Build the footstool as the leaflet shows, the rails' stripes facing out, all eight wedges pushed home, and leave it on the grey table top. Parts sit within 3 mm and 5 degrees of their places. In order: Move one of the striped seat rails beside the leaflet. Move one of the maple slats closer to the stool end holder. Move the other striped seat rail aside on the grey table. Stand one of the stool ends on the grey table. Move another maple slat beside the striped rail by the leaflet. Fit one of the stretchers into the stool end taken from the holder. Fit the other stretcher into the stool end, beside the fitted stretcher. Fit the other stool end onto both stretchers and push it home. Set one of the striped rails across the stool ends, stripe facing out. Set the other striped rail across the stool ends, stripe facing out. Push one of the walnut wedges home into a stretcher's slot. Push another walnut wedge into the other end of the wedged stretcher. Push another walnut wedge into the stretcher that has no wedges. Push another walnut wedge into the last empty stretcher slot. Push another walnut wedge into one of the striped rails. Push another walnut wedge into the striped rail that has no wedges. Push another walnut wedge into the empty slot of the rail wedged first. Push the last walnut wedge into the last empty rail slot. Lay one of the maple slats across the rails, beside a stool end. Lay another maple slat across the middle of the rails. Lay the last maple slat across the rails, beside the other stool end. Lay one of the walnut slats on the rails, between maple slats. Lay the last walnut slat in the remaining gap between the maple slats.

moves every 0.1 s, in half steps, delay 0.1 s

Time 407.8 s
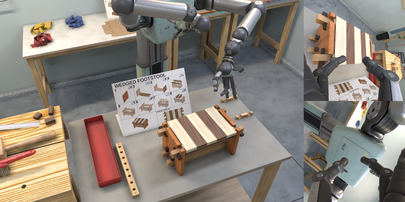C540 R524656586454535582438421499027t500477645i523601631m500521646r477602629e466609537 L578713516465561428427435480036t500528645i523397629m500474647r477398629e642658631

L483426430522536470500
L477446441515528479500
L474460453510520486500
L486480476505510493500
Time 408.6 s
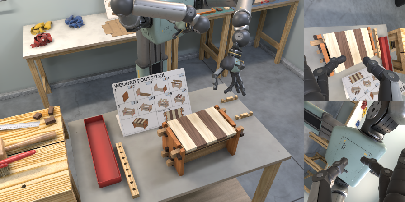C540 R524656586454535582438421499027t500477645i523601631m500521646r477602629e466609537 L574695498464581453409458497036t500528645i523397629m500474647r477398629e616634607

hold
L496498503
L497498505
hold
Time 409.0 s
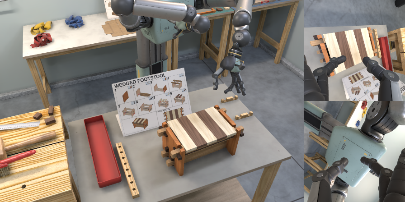C540 R524656586454535582438421499027t500477645i523601631m500521646r477602629e466609537 L574695498465581453409458497036t500528645i523397629m500474647r477398629e616635607

hold
hold
hold
hold
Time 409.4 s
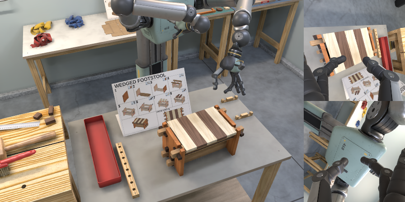C540 R524656586454535582438421499027t500477645i523601631m500521646r477602629e466609537 L573695498465581453409458497036t500528645i523397629m500474647r477398629e616635607

hold
hold
hold
hold
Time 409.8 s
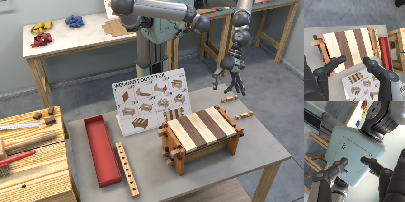C540 R524656586454535582438421499027t500477645i523601631m500521646r477602629e466609537 L573695498465581453409458497036t500528645i523397629m500474647r477398629e616635607

hold
hold
hold
hold
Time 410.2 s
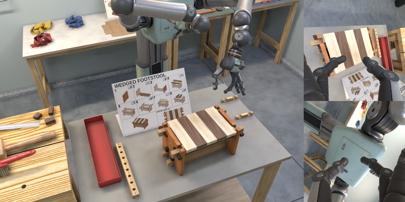C540 R524656586454535582438421499027t500477645i523601631m500521646r477602629e466609537 L573695498465581453409458497036t500528645i523397629m500474647r477398629e616635607

done
